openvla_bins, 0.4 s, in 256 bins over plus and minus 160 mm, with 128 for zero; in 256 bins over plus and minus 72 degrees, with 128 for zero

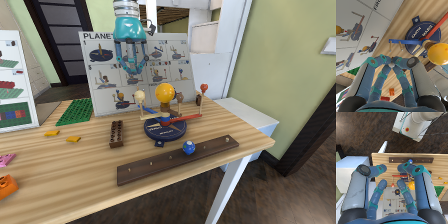R 195 -141 84, 0 85 52, -91 -22 35, 32, tips 0 -23 123, 23 0 123, 0 23 123, -23 0 123. L -102 -128 370, 0 86 50, 99 -7 12, 9, tips 0 11 123, 11 0 123, 0 -11 123, -11 0 123. Base. Head 0 31. Camera 242, 0 -86 -51

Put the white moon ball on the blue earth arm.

128 128 128 128 128 128 65 128 128 128 128 128 128 128 128 128 128 128 128 128 134 134 128 132 130 0 128 128 128 128 128 128 128 128 128 128 128 128 128 128 128 128 128
